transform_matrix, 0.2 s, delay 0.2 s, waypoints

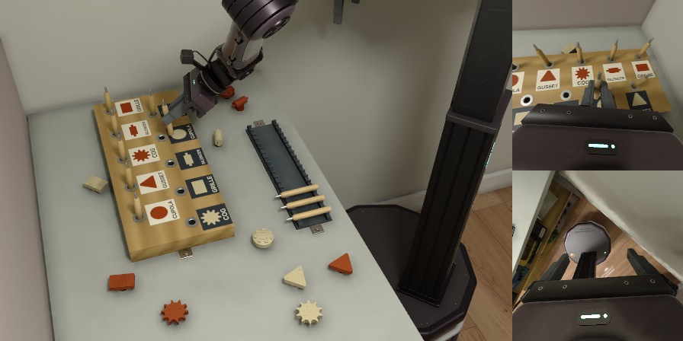R 278 -131 989, 0 0 -100, 0 -100 0, 110. L 493 376 909, 62 44 -65, 58 -82 0, 11. Base. Camera -206 1250 1788, 34 -64 -69, -88 -48 0
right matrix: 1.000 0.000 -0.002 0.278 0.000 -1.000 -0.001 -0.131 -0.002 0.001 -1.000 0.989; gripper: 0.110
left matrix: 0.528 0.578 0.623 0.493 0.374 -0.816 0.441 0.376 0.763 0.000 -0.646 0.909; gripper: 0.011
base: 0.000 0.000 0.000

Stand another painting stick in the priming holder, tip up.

right matrix: 1.000 0.000 -0.001 0.278 0.000 -1.000 0.000 -0.131 -0.001 0.000 -1.000 0.988
left matrix: 0.479 0.567 0.670 0.517 0.334 -0.823 0.459 0.377 0.812 0.004 -0.584 0.897; gripper: 0.000
